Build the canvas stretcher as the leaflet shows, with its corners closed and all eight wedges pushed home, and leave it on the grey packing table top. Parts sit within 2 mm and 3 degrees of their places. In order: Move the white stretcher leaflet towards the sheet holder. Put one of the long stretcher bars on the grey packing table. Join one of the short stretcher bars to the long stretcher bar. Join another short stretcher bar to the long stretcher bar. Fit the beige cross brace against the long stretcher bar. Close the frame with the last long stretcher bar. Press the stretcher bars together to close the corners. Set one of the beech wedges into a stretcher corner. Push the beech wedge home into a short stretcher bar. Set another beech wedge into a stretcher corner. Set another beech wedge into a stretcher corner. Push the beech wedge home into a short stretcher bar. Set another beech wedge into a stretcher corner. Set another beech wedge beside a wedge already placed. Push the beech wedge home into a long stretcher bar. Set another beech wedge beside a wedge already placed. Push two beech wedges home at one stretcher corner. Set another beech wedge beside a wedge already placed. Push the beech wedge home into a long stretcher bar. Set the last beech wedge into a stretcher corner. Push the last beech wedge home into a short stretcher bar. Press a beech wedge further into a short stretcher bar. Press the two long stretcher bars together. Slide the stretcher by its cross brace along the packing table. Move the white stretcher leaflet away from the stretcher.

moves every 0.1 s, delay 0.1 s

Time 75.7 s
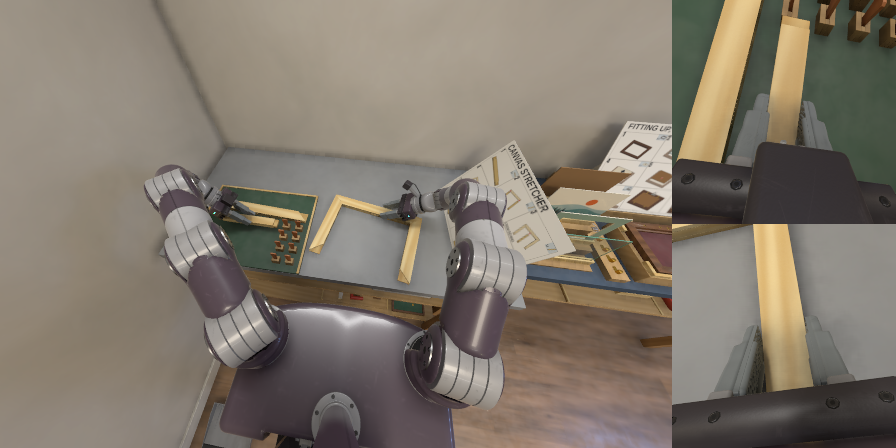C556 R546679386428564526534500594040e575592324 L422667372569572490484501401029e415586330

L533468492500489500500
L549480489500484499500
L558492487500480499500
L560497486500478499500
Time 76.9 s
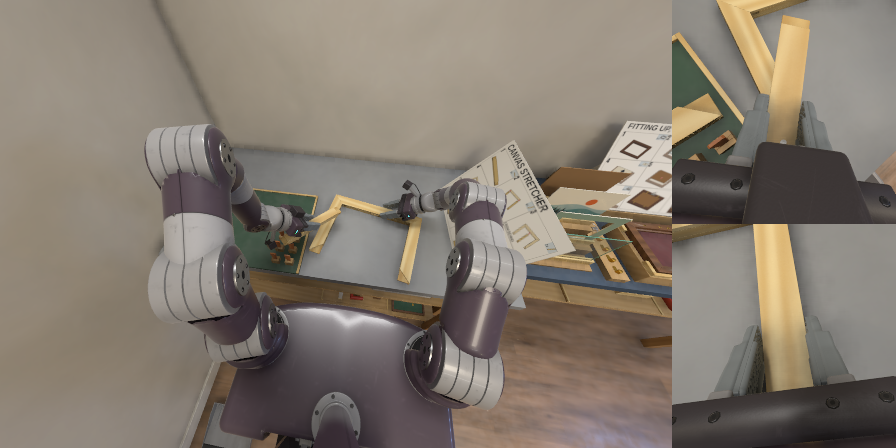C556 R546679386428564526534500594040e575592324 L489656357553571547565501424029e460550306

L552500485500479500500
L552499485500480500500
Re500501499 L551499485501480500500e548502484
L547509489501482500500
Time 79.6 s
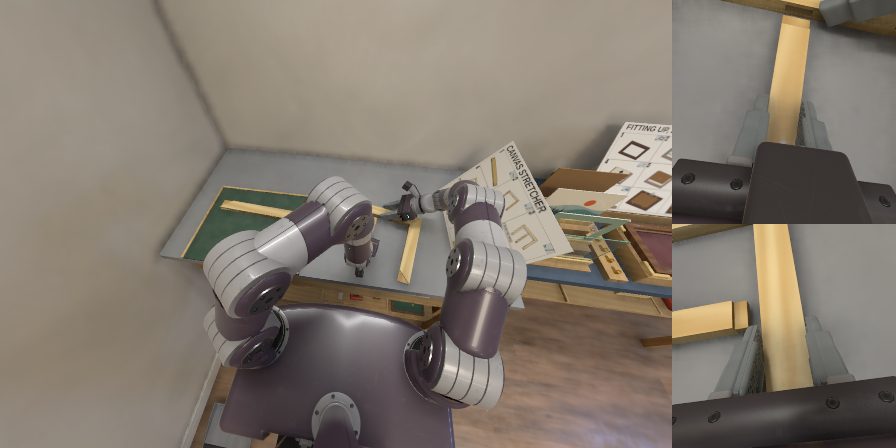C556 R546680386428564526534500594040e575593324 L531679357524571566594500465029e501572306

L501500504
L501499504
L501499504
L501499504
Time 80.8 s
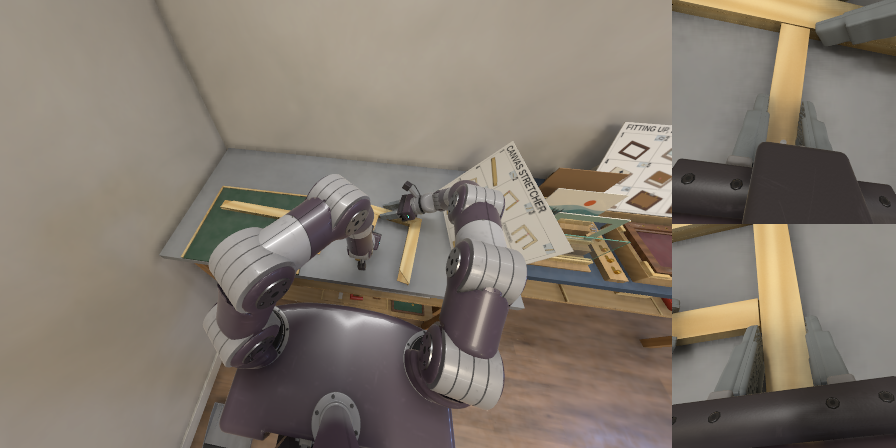C556 R546680386428564526534500594040e575593324 L533680363525571566594500465029e501574309

hold
hold
L499499500500500500517
hold
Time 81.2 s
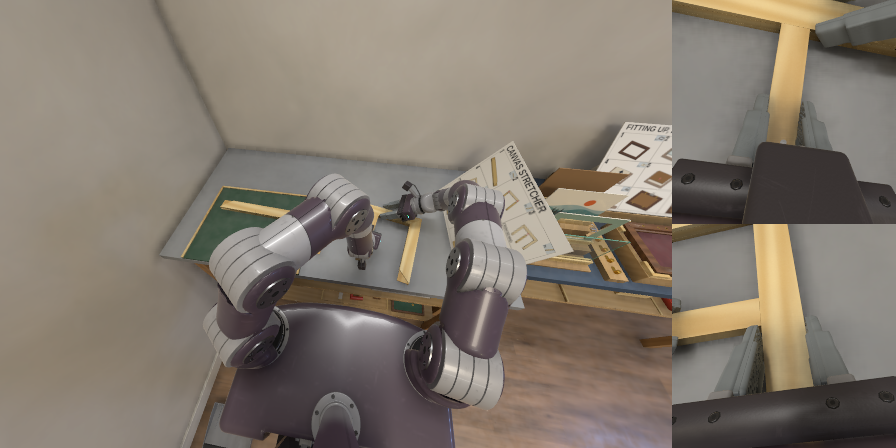C556 R546680386428564526534500594040e575594324 L533680364525571566594500465046e501574309

hold
L499497499
L499493498
L499488499
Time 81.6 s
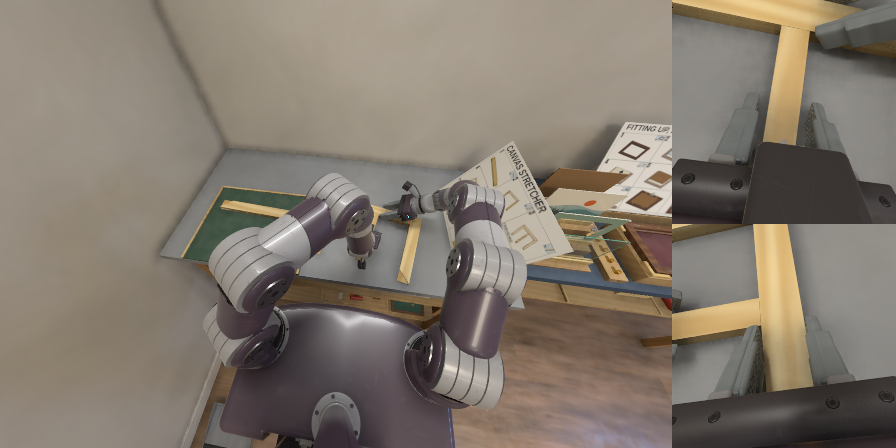C556 R546680386428564526534500594040e575593324 L533678364525571566594500465046e501572308

L499484499
L499479499
L499474499
L496468501500501500500
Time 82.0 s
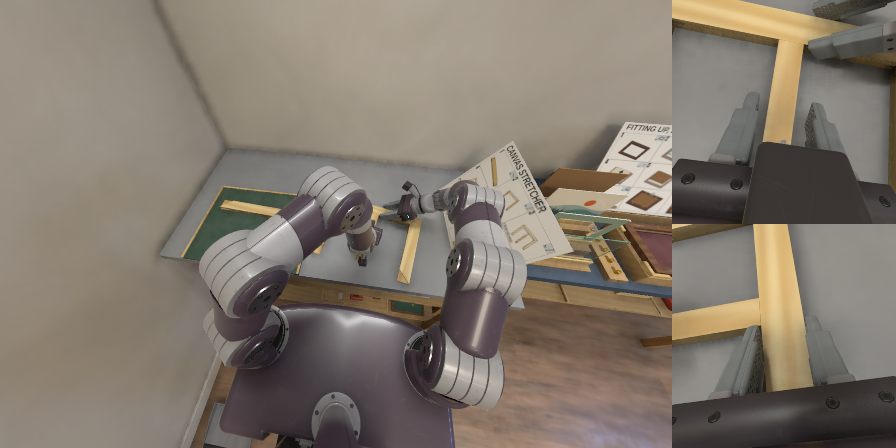C556 R546680386428564526534500594040e575593324 L533670363525571566594500465046e498565306

L490461503500504500510
L480467506500509500500
L468483508500514500500
L460495510500517500500
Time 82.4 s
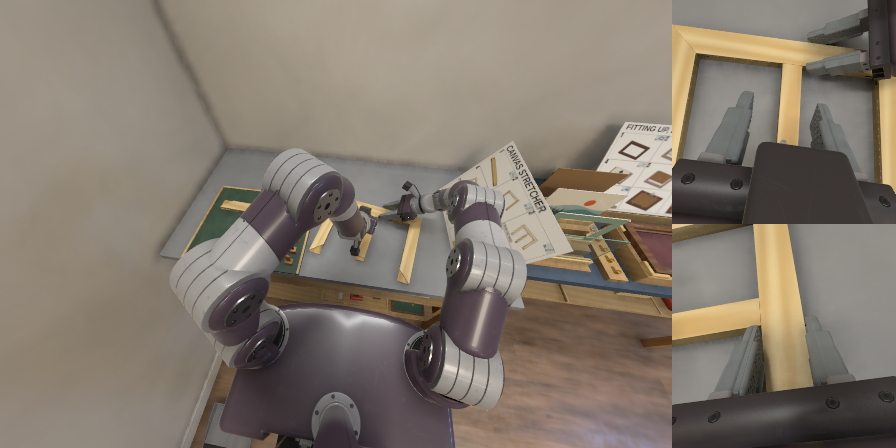C556 R546680386428564526534500594040e575594324 L525657366533571562588500453056e485556303

L456499510500519500500
L456500509500520500500
R499499499 L455500509500521499500
L450500510500523499500
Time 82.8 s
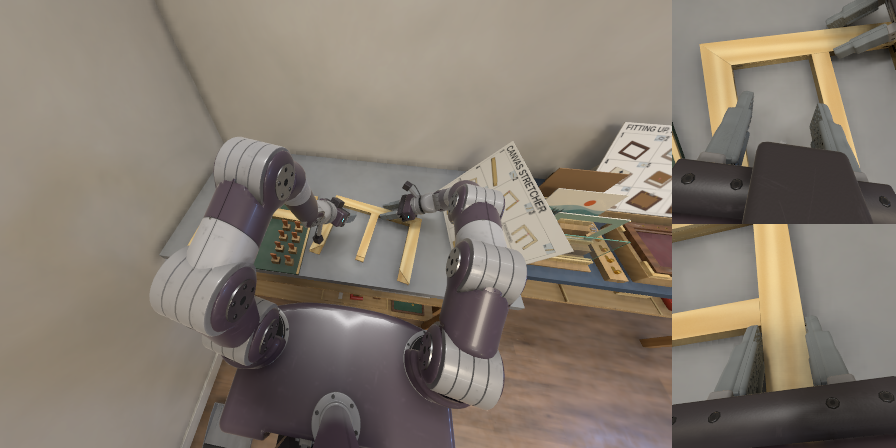C556 R546680386428564526534500594040e575594324 L505657371550570550571500430056e468555311

L446499511500525500500
L444499512500525500500
L443500512500525500500
L443500512501525500500
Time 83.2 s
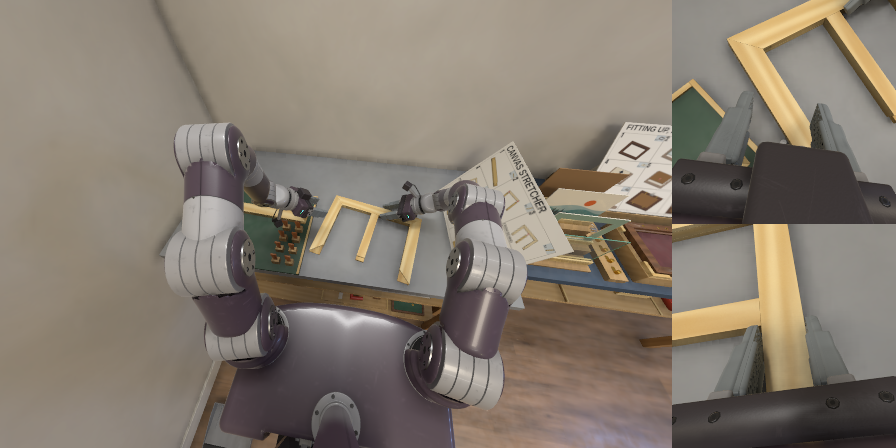C556 R546680386428564526534500594040e575593324 L481657377565570529541500409056e449558323

L442500512501525500500
L442500512500526500500
L442500513500526500500
L442500514501525500500
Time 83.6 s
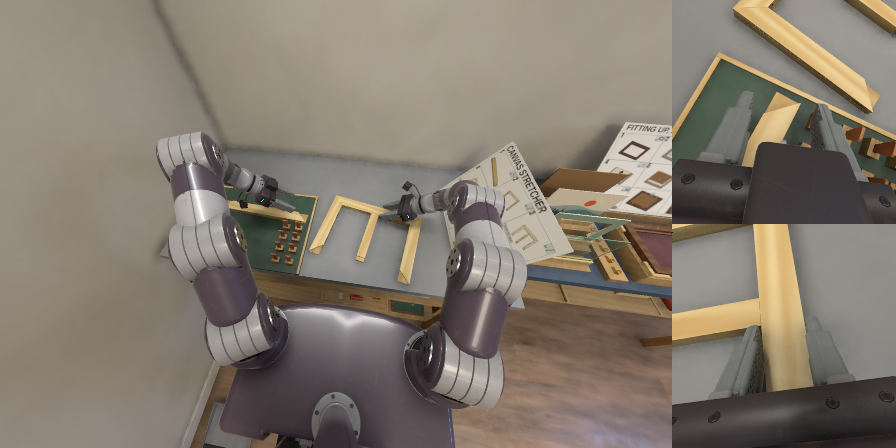C556 R546680386428564526534500594040e575593324 L455657382571570502504500400056e433571332

L450507511501522500500
L466521507501515500500
L483528504501509500500
L496526502
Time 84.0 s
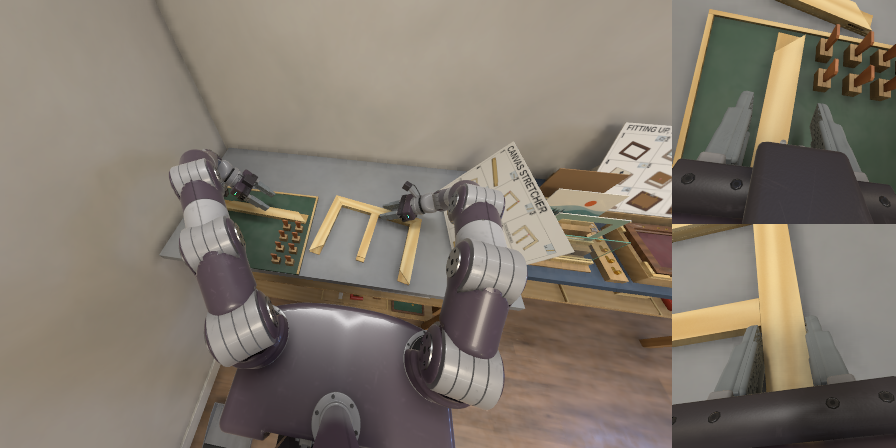C556 R546680386428564526534500594040e575593323 L439665385570570485480499402056e425593338

L502518501
L504508500
hold
hold
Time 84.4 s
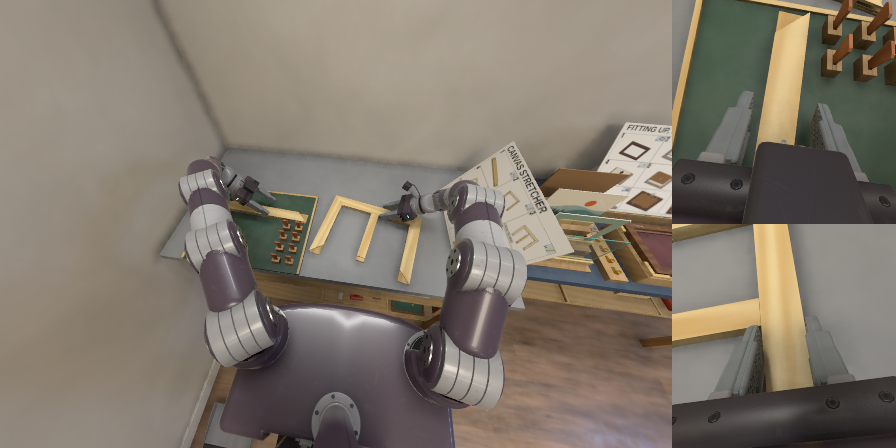C556 R546680386428564526534500594040e575593323 L439670386570570485479500402056e424597339

hold
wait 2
L502498499
L503498498
hold
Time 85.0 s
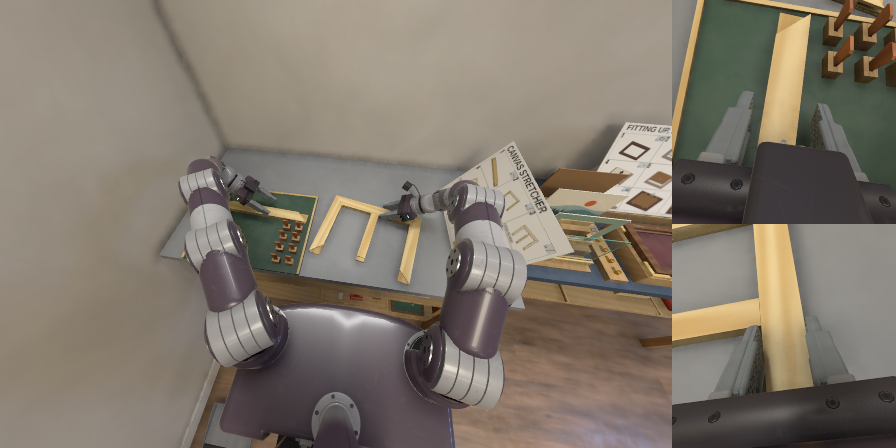C556 R546680386428564526534500594040e575593324 L439670386570570486479500402056e425597339

hold
hold
L504503498
L508507498500500501500
L508511498
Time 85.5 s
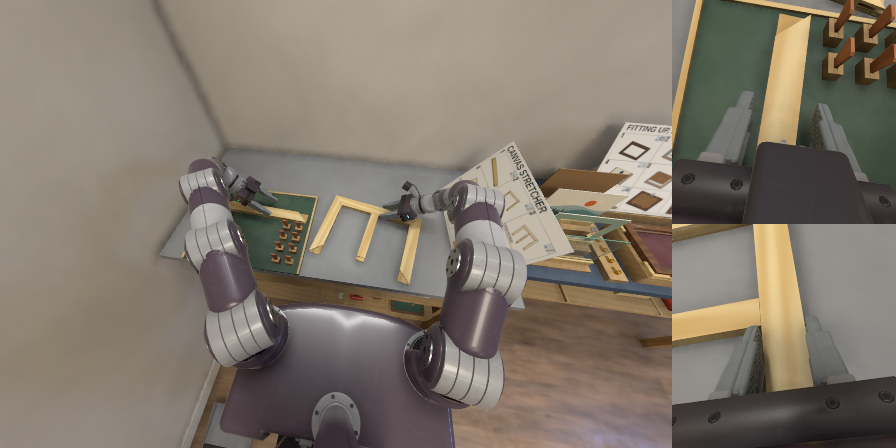C556 R546680386428564526534500594040e575593324 L441671385569571485479500402056e425597339

L505514498
L502512498
L501509498
L501504499
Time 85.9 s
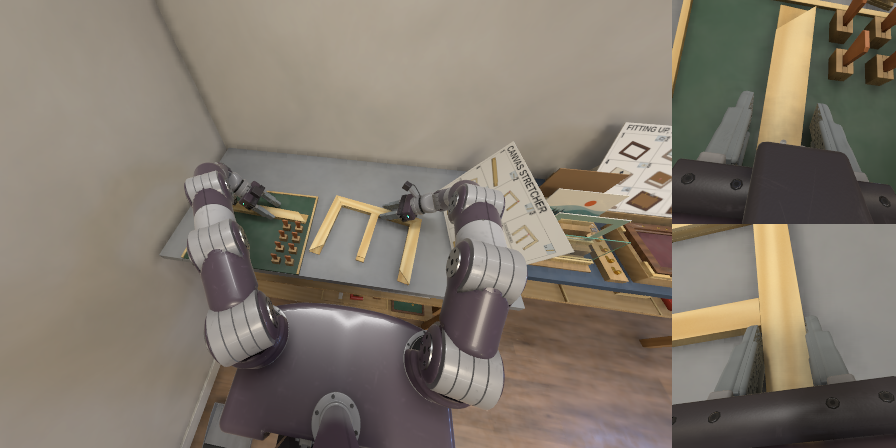C556 R546680386428564526534500594040e575593323 L442677385569571485479500402056e426600339

L501501499
hold
L500499498500500500460
L500499499500500500460
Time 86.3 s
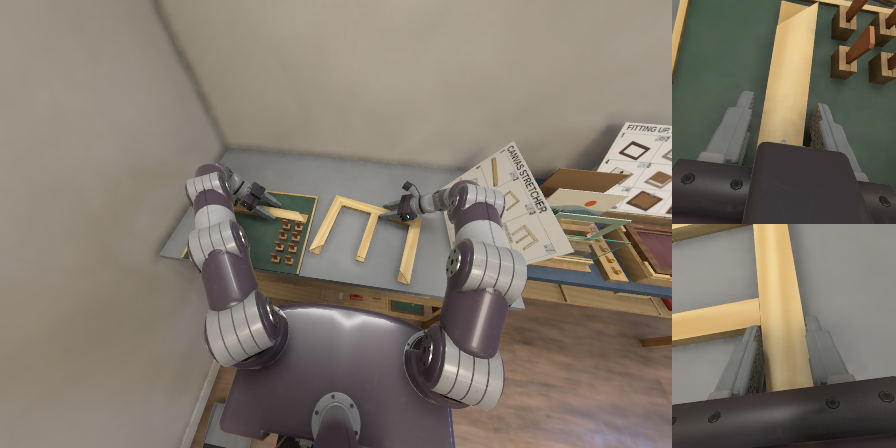C556 R546680386428564526534500594040e575593324 L442677385569571485479500402049e426601339

L500499499500500500460
L501499499500500500490
L501499499500500500490
L501499499500500500490
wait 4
L501495498
L501490498
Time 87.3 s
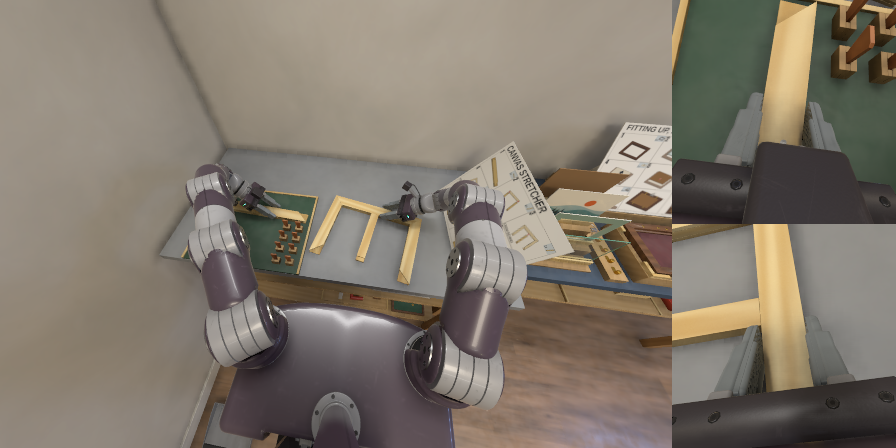C556 R546680386428564526534500594040e575593324 L442677385569571485479500402040e426600339

L500486499
L500482499
L500475499
L503468498
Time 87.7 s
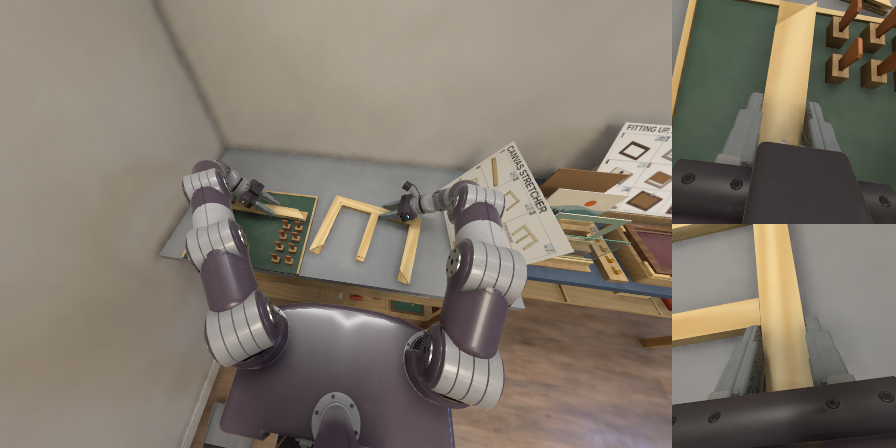C556 R546680386428564526534500594040e575593323 L442671385569571485480500402040e426594339

L517465494500501500500
L532467491500502500500
L547479486500503500500
L556492481499503500500
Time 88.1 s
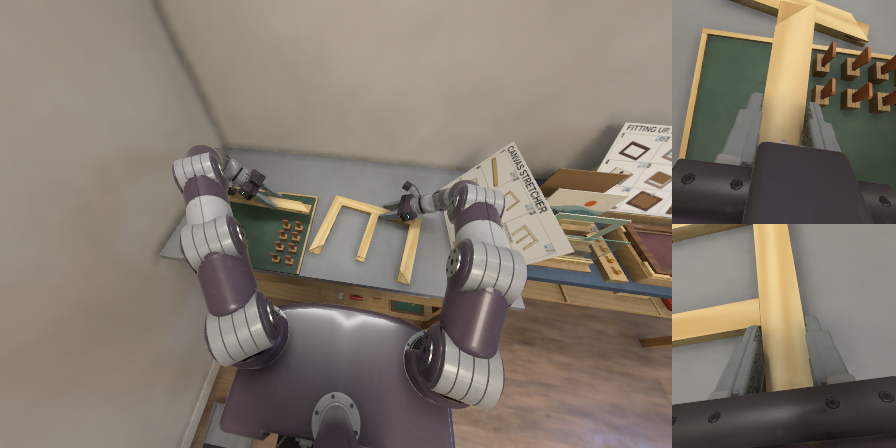C556 R546680386428564526534500594040e575593324 L451658383569571485478501402040e434579336

L559498477499503500500
L557498474500503500500
L555498469500503500500
L553499465500503500500
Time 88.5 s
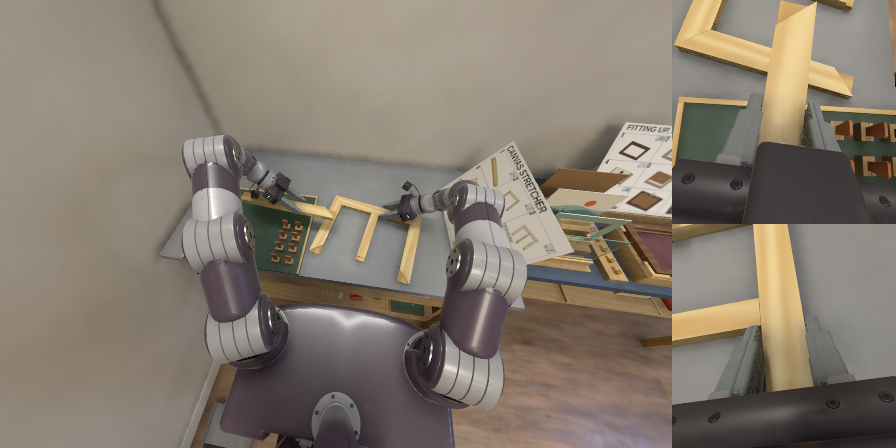C556 R546680386428564526534500594040e575593324 L476657373568571482475500403040e447568333

L550499461500503500500
L547499458500503499500
L545498455500503499500
L543498453499503500500
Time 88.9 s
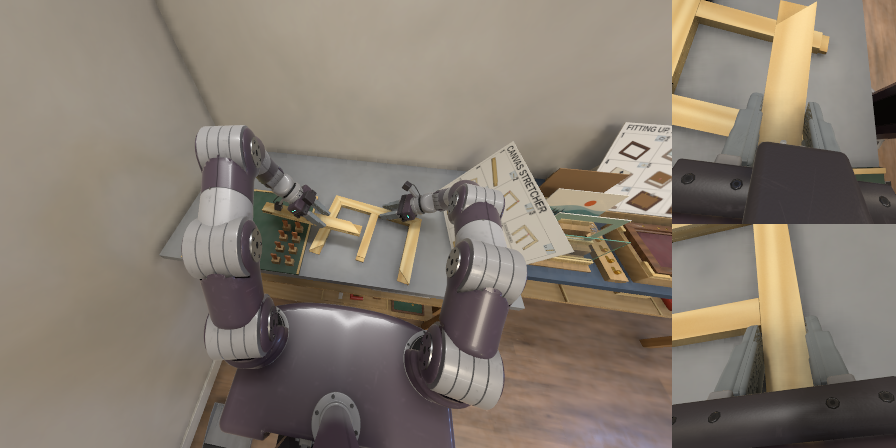C556 R546680386428564526534500594040e575593324 L497657357568571480471500404040e459560326

L540499451499503500500
L538499449
L537499448500502500500
L536501448500503500500
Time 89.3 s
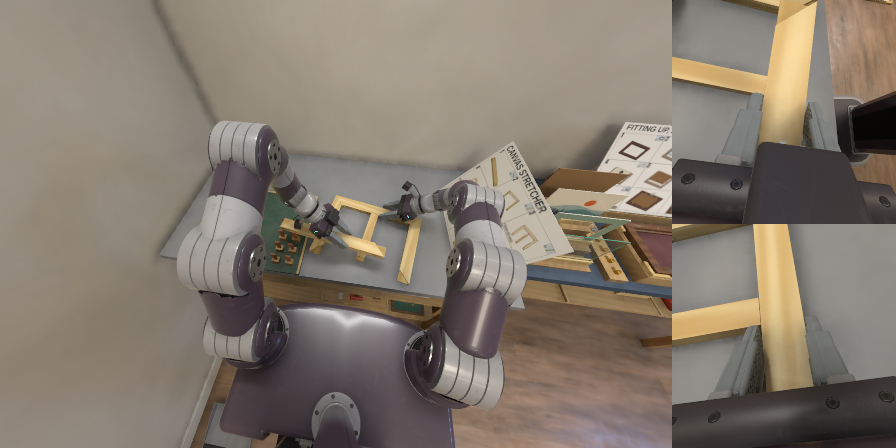C556 R546680386428564526534500594040e575593324 L515657336567571477468500405040e470554317

L533509451
L528519456499502499500
L516530472
L505537490
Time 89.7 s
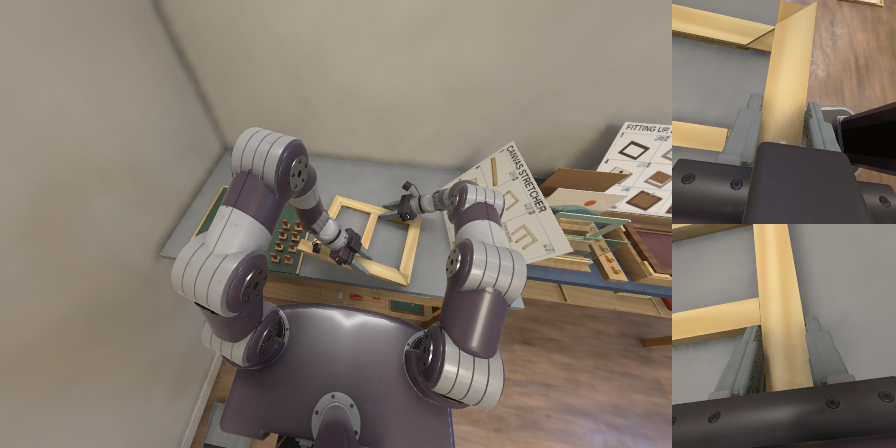C556 R546680386428564526534500594040e575594324 L528663317566570475465499406040e481558314

L499533498
L498524499
L498513499
L499504499
